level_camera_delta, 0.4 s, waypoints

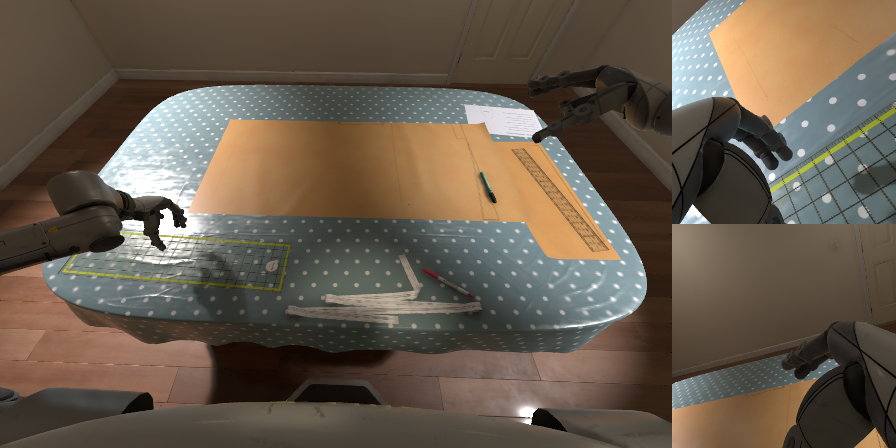R 354 259 441, -76 57 32, 30 -13 95, 104, tips 9 -10 133, 26 112 135, 7 113 135, -11 43 71. L -427 579 396, 0 99 -17, -9 -17 -98, 64, tips 12 -11 134, 26 -91 135, 7 -91 135, -11 -43 72. Camera 663, 0 80 60, 100 0 0

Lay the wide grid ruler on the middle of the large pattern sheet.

R500500500t500500500i500500500r500500500 L495500500500500502501t500501500i500500500m500500500r500500500
